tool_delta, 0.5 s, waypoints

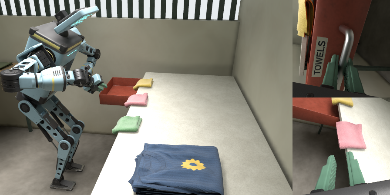R -252 562 1386, 47 54 70, 81 -58 -9, 20. L -359 826 1967, 94 30 -15, -29 96 4, 12. Base. Camera 1540, 0 41 91, 100 0 0

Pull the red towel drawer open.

R500500500 L498500498500500499522
